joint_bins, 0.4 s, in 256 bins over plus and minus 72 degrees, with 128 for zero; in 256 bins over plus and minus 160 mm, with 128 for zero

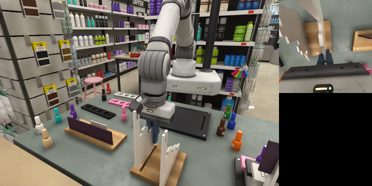R joints 6 49 80 0 51 5, 694 -63 60, 0 0 -100, -20 -98 0, 5. Torso joints 487. Base. Camera 1072 13 366, -88 -27 -38, -29 96 -1

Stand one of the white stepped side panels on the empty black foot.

129 109 162 128 113 126 0 128 128 128 128
